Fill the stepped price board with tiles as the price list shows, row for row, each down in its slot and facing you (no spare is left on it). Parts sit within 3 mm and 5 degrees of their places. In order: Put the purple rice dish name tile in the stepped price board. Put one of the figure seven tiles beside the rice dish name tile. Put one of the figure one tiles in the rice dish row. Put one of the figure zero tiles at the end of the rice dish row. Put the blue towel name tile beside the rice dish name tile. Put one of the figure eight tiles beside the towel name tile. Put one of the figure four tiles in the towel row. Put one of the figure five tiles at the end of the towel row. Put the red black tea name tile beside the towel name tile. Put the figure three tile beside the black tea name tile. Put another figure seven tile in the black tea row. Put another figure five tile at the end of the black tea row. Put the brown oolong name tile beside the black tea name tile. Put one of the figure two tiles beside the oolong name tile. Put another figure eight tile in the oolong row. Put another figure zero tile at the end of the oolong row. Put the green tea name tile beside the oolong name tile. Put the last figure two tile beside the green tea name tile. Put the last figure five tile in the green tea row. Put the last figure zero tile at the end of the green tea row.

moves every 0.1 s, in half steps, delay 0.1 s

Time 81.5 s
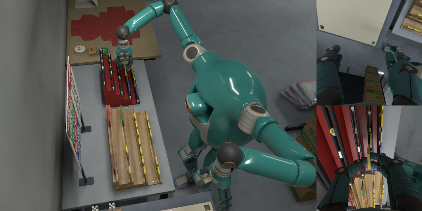C550 R461775563500600500598500519001t500490644i512508646m488508646e524695599 L558732353500600500457500590126t500575645i512426647m488426647e628695351

R492532586e511500506
R494546562
R494558534
R498564516
R500548504
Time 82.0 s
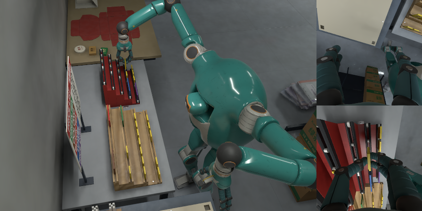C550 R459787583500600500598500519001t500490644i512508646m488508646e524696600 L558732353501600500457500590126t500575645i512426647m488426647e628695351

R500526500500500500500
R502512499
R500506500
hold
hold
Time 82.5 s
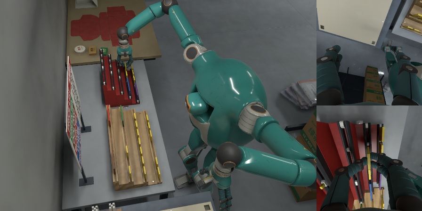C550 R460793584500600500598500519001t500490644i512508646m488508646e523697600 L558732353500600500457500590126t500575645i512426647m488426647e629695351

hold
R500502500
R501506502500498500500
R501508502
R501510502500498500500
R500510500
